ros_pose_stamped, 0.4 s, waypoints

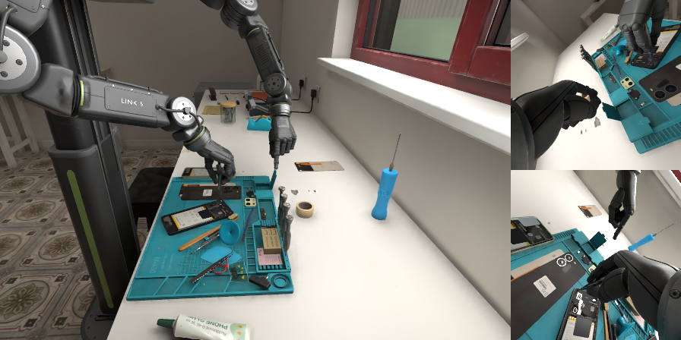R 278 -161 825, -4 -1 -100, 97 23 -4, 3, tips 12 32 104, 20 47 106, 5 48 105, -8 34 52, -18 34 47. L 434 -71 842, -6 0 -100, -13 99 1, 0, tips 28 -65 79, 24 -89 104, 5 -33 54, -8 -32 49, -18 -31 46. Base. Camera 324 -808 1180, 6 89 -45, 100 -6 2
right_pose: {position: {x: 0.2783, y: -0.1615, z: 0.8246}, orientation: {x: -0.619, y: -0.785, z: 0.017, w: 0.011}}
right_gripper: {position: 0.0029}
right_thumb: {thumb_x: 0.0123, thumb_y: 0.0316, thumb_z: 0.1038}
right_index: {index_x: 0.0201, index_y: 0.0465, index_z: 0.1055}
right_middle: {middle_x: 0.0055, middle_y: 0.0477, middle_z: 0.1053}
right_ring: {ring_x: -0.0079, ring_y: 0.0345, ring_z: 0.0517}
right_little: {little_x: -0.0182, little_y: 0.0335, little_z: 0.0467}
left_pose: {position: {x: 0.4340, y: -0.0706, z: 0.8423}, orientation: {x: 0.063, y: -0.998, z: -0.003, w: 0.028}}
left_gripper: {position: 0.0000}
left_thumb: {thumb_x: 0.0277, thumb_y: -0.0652, thumb_z: 0.0791}
left_index: {index_x: 0.0236, index_y: -0.0891, index_z: 0.1042}
left_middle: {middle_x: 0.0046, middle_y: -0.0334, middle_z: 0.0537}
left_ring: {ring_x: -0.0079, ring_y: -0.0317, ring_z: 0.0494}
left_little: {little_x: -0.0182, little_y: -0.0313, little_z: 0.0462}
base: {forward: 0.0000, left: 0.0000, turn_left: 0.000}

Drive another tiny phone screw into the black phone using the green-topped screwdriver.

right_pose: {position: {x: 0.2792, y: -0.1627, z: 0.8277}, orientation: {x: -0.619, y: -0.785, z: 0.016, w: 0.011}}
right_gripper: {position: 0.0000}
right_thumb: {thumb_x: 0.0130, thumb_y: 0.0356, thumb_z: 0.1027}
right_index: {index_x: 0.0202, index_y: 0.0448, index_z: 0.1055}
right_middle: {middle_x: 0.0054, middle_y: 0.0464, middle_z: 0.1049}
right_ring: {ring_x: -0.0080, ring_y: 0.0345, ring_z: 0.0516}
right_little: {little_x: -0.0180, little_y: 0.0336, little_z: 0.0467}
left_pose: {position: {x: 0.4341, y: -0.0708, z: 0.8422}, orientation: {x: 0.063, y: -0.998, z: -0.003, w: 0.028}}
left_thumb: {thumb_x: 0.0277, thumb_y: -0.0653, thumb_z: 0.0789}
left_index: {index_x: 0.0240, index_y: -0.0923, index_z: 0.1023}
left_middle: {middle_x: 0.0046, middle_y: -0.0334, middle_z: 0.0536}
left_ring: {ring_x: -0.0079, ring_y: -0.0318, ring_z: 0.0493}
left_little: {little_x: -0.0181, little_y: -0.0313, little_z: 0.0461}
base: {forward: 0.0000, left: -0.0001, turn_left: 0.000}
